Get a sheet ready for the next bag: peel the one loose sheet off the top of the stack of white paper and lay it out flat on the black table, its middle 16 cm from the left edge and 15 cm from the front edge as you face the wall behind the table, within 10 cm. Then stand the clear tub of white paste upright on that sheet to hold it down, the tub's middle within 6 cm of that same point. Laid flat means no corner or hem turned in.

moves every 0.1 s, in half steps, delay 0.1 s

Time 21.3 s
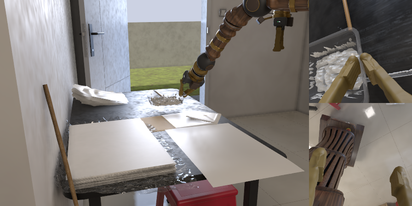C515 R632527538500600500552500586100e690457586 L531574546463574557593530521001e586481467

hold
hold
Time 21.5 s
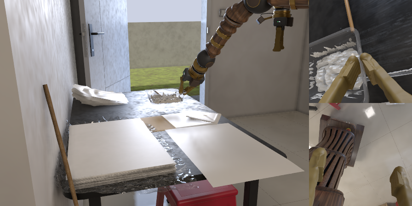C515 R632527539500600500552500586100e690457586 L530572546463574556593530521001e587479467

L511500480
L515502476
L521506458
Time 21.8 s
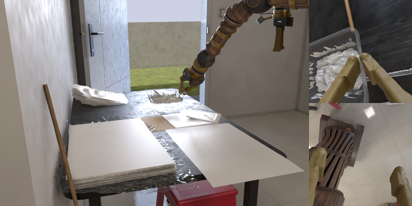C515 R632527538500600500552500586100e690457586 L530572546463574556593530521001e587479467

L528508438499500502500
L533506413
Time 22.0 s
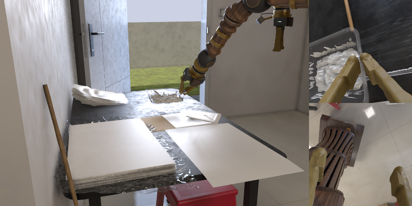C515 R632527539500600500552500586100e690457586 L531572545463574556593530521001e584479464

L540500398
L546496387
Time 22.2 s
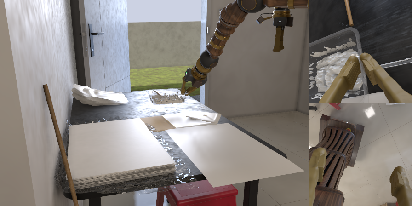C515 R632527538500600500552500586100e690457586 L533572540462573556593531522001e576479454

L548494384
L548496382
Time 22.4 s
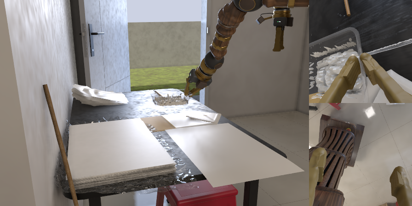C515 R632527539500600500552500586100e690457586 L536571531462573557593531522001e571479442

L548498379
L548500379496502499500
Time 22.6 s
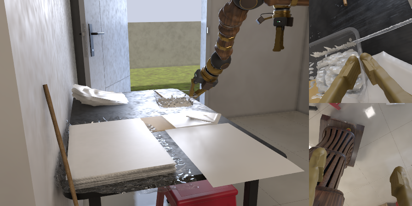C515 R632527538500600500552500586100e690457586 L540570520462573557593531522001e567478431

L548500379
L548500379494500501500
